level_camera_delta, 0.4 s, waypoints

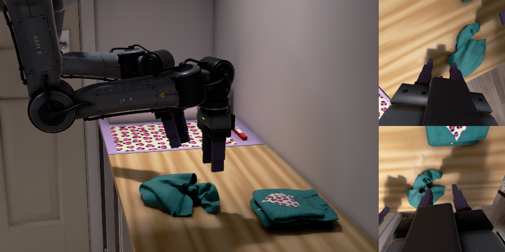R 58 463 1279, 0 100 0, 30 0 -95, 50. L -22 472 1466, 28 94 -18, -42 -5 -91, 44. Base. Camera 595, 0 28 96, 100 -1 0

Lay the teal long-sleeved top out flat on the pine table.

R454537475499530500497 L516501428494549493495 B500500500
